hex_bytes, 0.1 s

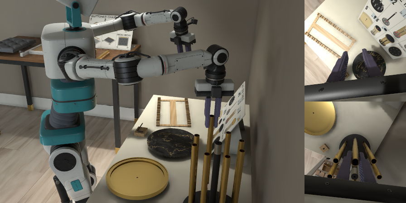R 217 580 1063, 1 100 0, 100 -1 3, 19. L 175 532 1617, 19 97 17, 67 0 -74, 40. Base. Camera 930, 0 42 91, 100 0 0

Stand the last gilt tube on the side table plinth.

7F57FF82C8138067FFFFF800800800800800800AF7800800800
